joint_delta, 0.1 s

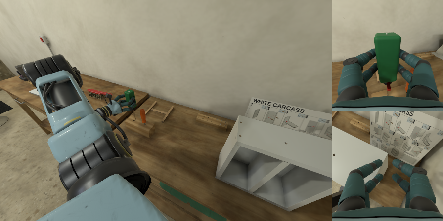R joints 96 23 -83 48 -72 68 -123, 692 -103 348, 34 51 -79, 83 -56 0, 20, tips 18 -18 131, 19 18 131, -19 18 131, -19 -19 131. L joints 15 113 -99 92 95 80 110, 286 682 238, 98 20 -2, 20 -98 0, 35, tips 19 24 129, 19 -27 131, -19 -27 131, -19 24 130. Torso joints 790. Base. Head 54 40. Camera 103 72 660, 45 62 -64, 81 -59 0

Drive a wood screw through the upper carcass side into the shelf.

R500500500499500500499499t500500501i500500500m500500500r500500500 L512558603564504391483485t500460476i500557452m500556452r500446454 B500500500
